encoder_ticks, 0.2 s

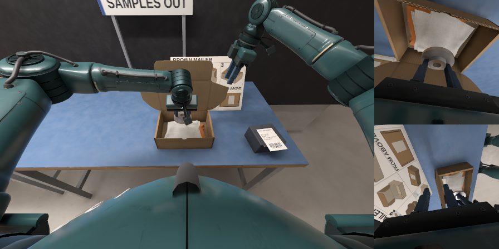R joints 93 28 -76 61 95 -97 -56, 591 -174 268, 2 22 -98, -100 -1 -2, 34. L joints 94 18 -101 98 70 -77 85, 504 19 149, 38 1 -92, -1 100 1, 41. Torso joints 403. Base. Head 0 49. Camera 108 -1 528, 66 0 -75, 0 -100 0
3103,2367,1188,2740,3125,943,1408,34,3116,2248,900,3158,2841,1170,3011,41,403,0,0,2048,2048,2601

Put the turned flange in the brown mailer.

3103,2367,1188,2741,3125,943,1410,34,3054,2207,861,3110,2780,1215,3033,22,402,0,0,2048,2047,2600
